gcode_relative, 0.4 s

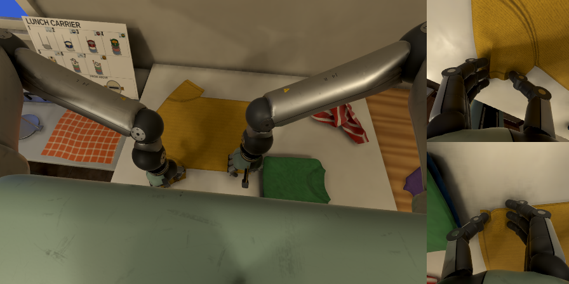R 328 -78 839, -1 1 -100, 2 100 1, 31, tips 0 -26 145, 23 22 147, 0 23 146, -23 24 147. L 264 176 839, -1 0 -100, 51 -86 -1, 36, tips 0 29 145, 23 -25 146, 0 -25 146, -23 -23 146. Base. Head 6 64. Camera 115 6 1490, 43 4 -90, 10 -100 0

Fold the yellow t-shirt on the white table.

T1 G91 G1 X0.3 Y5.0 Z-0.1 A0.0 B0.0 C0.0 S16.1
T1 M100 (thumb) 0.0 4.8 -0.2
T1 M100 (index) 0.0 -5.9 0.0
T1 M100 (middle) 0.0 -5.7 0.0
T1 M100 (ring) 0.0 -5.4 -0.1
T2 G91 G1 X-1.1 Y1.9 Z0.0 A0.0 B0.0 C0.0 S23.6
T2 M100 (thumb) 0.0 -4.8 -0.1
T2 M100 (index) 0.0 4.5 -0.1
T2 M100 (middle) 0.0 4.6 -0.1
T2 M100 (ring) 0.0 4.6 0.0
